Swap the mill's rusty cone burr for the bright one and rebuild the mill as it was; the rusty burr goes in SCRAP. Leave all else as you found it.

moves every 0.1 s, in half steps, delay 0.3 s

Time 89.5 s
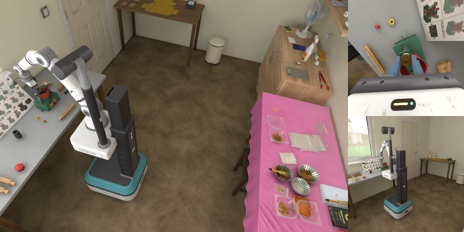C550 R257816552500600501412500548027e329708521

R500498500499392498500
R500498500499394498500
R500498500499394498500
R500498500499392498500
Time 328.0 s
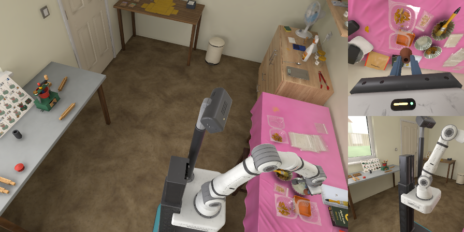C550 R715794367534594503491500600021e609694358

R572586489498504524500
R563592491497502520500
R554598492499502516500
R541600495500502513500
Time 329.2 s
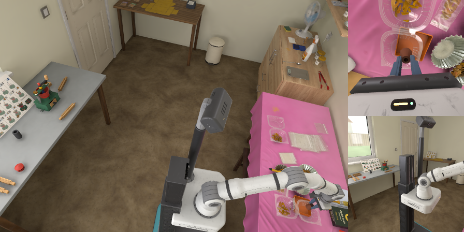C550 R745843363500600500495500600021e663740359

hold
R498496501
hold
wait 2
R495514504
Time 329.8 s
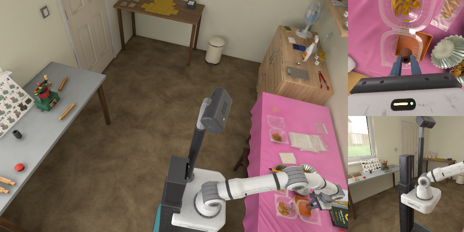C550 R745843363500600500495500600021e663740359

R491530504
R491544504
R494548502
R496544501
R498536501
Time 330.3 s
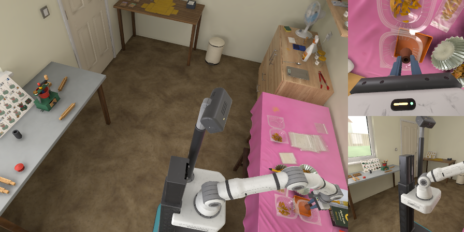C550 R744846363500600500495500600021e663741359

R498526501
R500520500
hold
R499504498
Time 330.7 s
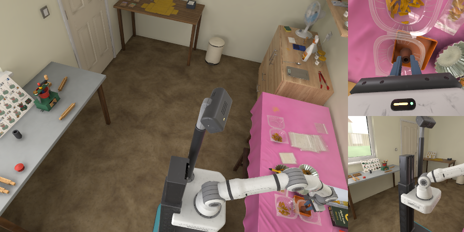C550 R743856364500600500495500600021e665746360

hold
hold
R499504498500500500510
hold
hold
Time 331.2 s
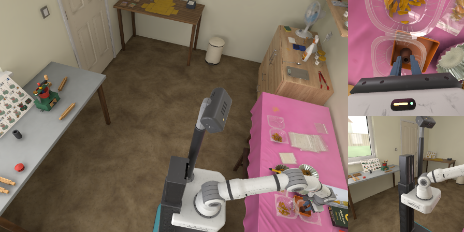C550 R743858364500600500495500600021e666747360

hold
hold
hold
R498478501
R496452501
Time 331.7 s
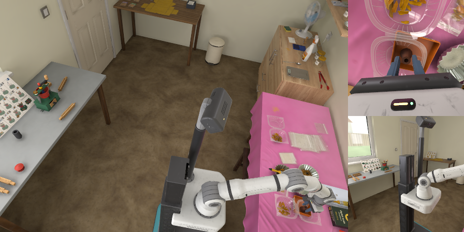C550 R743858364500600500495500600031e666747360

R487420500
R476402498
R466394498
R462398499
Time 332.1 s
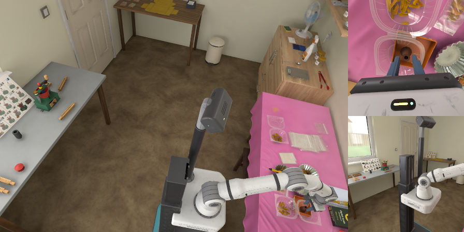C550 R743852364500600500495500600031e665744360

R467416499
R474438499
R487466500
R494488499
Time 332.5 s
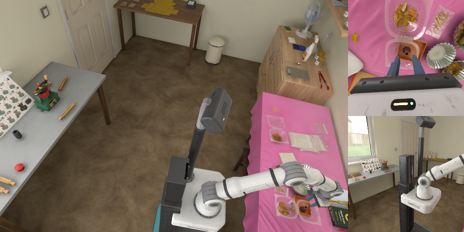C550 R736830363501600500495500600031e655728359

hold
hold
hold
hold
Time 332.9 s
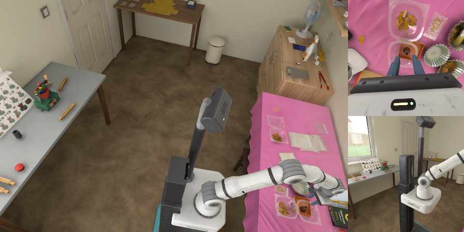C550 R733824363500600500495500600031e651722359

hold
hold
hold
hold
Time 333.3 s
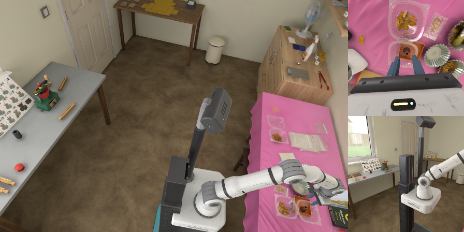C550 R733824363500600500495500600031e651723359

hold
hold
hold
hold
